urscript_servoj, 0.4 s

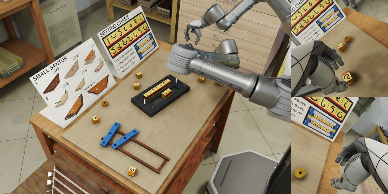R joints 82 73 -87 129 51 -77 99, 623 -258 962, 0 0 -100, 96 -29 0, 40, tips 14 23 134, 26 79 135, 7 79 135, -11 43 71. L joints 95 25 -97 129 48 -87 125, 482 -98 895, 0 0 -100, -99 10 0, 40, tips 14 -22 134, 26 -79 136, 7 -79 136, -11 -44 71. Torso joints 659. Base. Camera 163 1063 1843, 36 -62 -70, -86 -50 0
servoj([1.4288, 1.2666, -1.5100, 2.2476, 0.8901, -1.3476, 1.7346]) # right
rq_move(156) # right
set_thumb([0.014, 0.023, 0.134]) # right
set_index([0.026, 0.079, 0.135]) # right
set_middle([0.007, 0.079, 0.135]) # right
set_ring([-0.011, 0.043, 0.071]) # right
servoj([1.6570, 0.4314, -1.7002, 2.2472, 0.8342, -1.5160, 2.1834]) # left
rq_move(156) # left
set_thumb([0.014, -0.022, 0.134]) # left
set_index([0.026, -0.079, 0.136]) # left
set_middle([0.007, -0.079, 0.136]) # left
set_ring([-0.011, -0.044, 0.071]) # left
set_torso([0.659])
set_base([0.000, 0.000, 0.0000])

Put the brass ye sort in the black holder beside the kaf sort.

servoj([1.4283, 1.2676, -1.5099, 2.2481, 0.8893, -1.3465, 1.7344]) # right
rq_move(155) # right
servoj([1.6479, 0.4283, -1.7077, 2.2420, 0.8201, -1.5124, 2.1832]) # left
set_thumb([0.014, -0.023, 0.134]) # left
set_index([0.026, -0.078, 0.135]) # left
